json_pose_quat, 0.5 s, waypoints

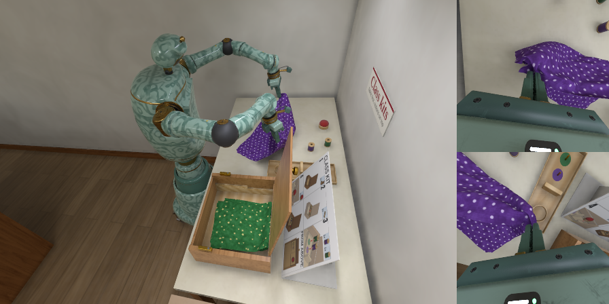R 529 -220 197, 22 -5 -97, 40 -91 14, 3. L 619 160 196, 22 -7 -97, -30 -95 0, 3. Base. Camera 362 -1029 959, -6 71 -70, 99 -5 -14
{"right": {"position": [0.529, -0.220, 0.197], "rotation": [0.049, 0.970, 0.212, 0.103], "gripper": 0.003}, "left": {"position": [0.619, 0.160, 0.196], "rotation": [0.017, 0.982, -0.152, 0.115], "gripper": 0.003}, "base": [0.000, 0.000, 0.000]}

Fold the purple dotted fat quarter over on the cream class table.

{"right": {"position": [0.546, -0.226, 0.197], "rotation": [0.057, 0.969, 0.210, 0.118], "gripper": 0.005}, "left": {"position": [0.635, 0.154, 0.195], "rotation": [0.018, 0.979, -0.152, 0.131], "gripper": 0.005}, "base": [0.000, 0.000, 0.001]}
